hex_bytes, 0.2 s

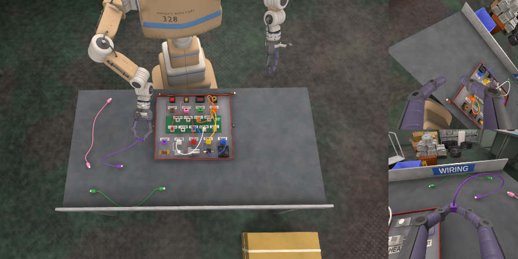R -258 1303 428, -10 56 -82, -99 6 16, 8, tips 0 -12 146, 0 13 146. L 352 1153 706, 9 81 -58, -63 -41 -66, 27, tips 0 22 146, 0 -22 147. Base. Camera 1437, 0 94 34, 100 0 0

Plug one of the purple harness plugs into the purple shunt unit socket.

69F5F8809860893761FFF8008008008008008008037FB801800800800C88800800800800800800800800800
